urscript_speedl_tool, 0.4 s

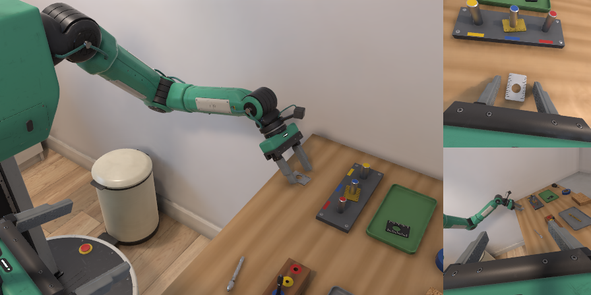R -166 408 348, 61 27 74, 71 22 -67, 110. L 201 716 831, 51 73 -45, -67 0 -74, 59. Camera 734, 0 61 80, 100 0 0

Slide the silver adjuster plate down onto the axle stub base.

speedl(in_tool([0.000, 0.000, 0.000, 0.00, 0.00, 0.00]), a=5) # right
rq_move(0) # right
speedl(in_tool([-0.005, 0.000, 0.007, 0.00, 0.00, 0.00]), a=5) # left
rq_move(149) # left
